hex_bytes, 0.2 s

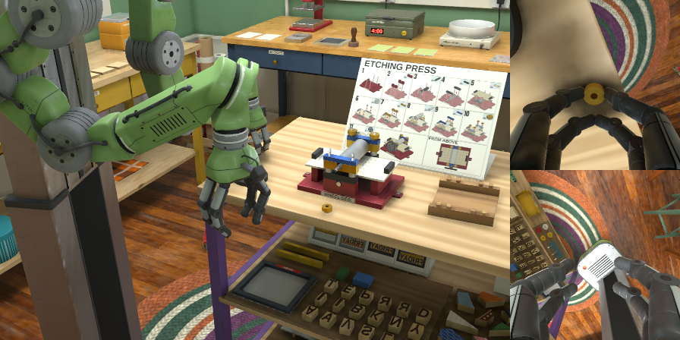R -55 518 873, 0 100 0, -81 0 -59, 48, tips 18 -32 146, 18 32 147, -18 32 146, -18 -32 147. L -22 697 1589, 10 99 6, -53 0 85, 19, tips 19 16 146, 18 -19 147, -18 -5 143, -18 6 143. Base. Camera 715, -2 43 90, 100 4 0

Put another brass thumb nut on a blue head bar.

8008008008008008009E68008008008008008008008008008008008007F57FA7E3800800800F78800800800800800800800800800800800800800800800
